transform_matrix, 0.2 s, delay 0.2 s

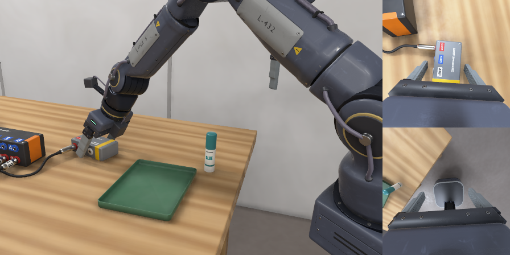R 445 4 994, 0 0 -100, 0 -100 0, 110. L 623 476 824, 45 26 -86, 51 -86 0, 92. Camera -201 662 1182, 82 -46 -34, -48 -88 4
right matrix: 1.000 0.001 -0.002 0.445 0.001 -1.000 -0.001 0.004 -0.002 0.001 -1.000 0.994; gripper: 0.110
left matrix: 0.739 0.506 0.445 0.623 0.432 -0.862 0.264 0.476 0.518 -0.003 -0.856 0.824; gripper: 0.092

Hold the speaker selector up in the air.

right matrix: 1.000 0.001 -0.001 0.446 0.001 -1.000 -0.001 0.004 -0.001 0.001 -1.000 0.994
left matrix: 0.739 0.506 0.445 0.623 0.432 -0.862 0.265 0.476 0.518 -0.003 -0.856 0.823; gripper: 0.052
